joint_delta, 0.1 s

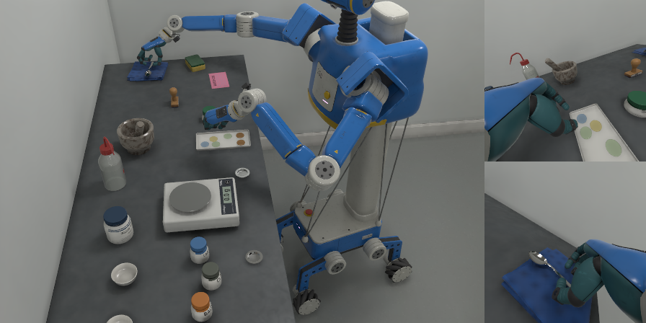R joints 41 73 -33 42 112 -46 -24, 657 -641 30, 26 24 -94, 95 -22 20, 13, tips 17 27 107, 18 67 108, 7 43 74. L joints 48 40 -33 118 49 -76 64, 557 7 104, -1 -46 -89, -98 16 -8, 14, tips 15 -27 124, 15 -67 125, 6 -44 74. Torso joints 569. Base. Camera 948 1428 1176, -25 -72 -64, -94 35 -3

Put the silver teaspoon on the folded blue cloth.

R506511499509494492514501t500500500i500500500m500500501 L500500500500500500500501t500500500i500500500m500500500 B500500500
